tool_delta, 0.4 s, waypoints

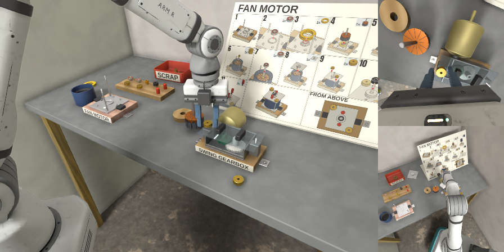R 23 383 578, 0 100 -1, 98 0 -20, 34. Base. Camera 461, -4 56 83, 100 8 0

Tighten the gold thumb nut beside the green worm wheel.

R500500501500500385500 B500500500
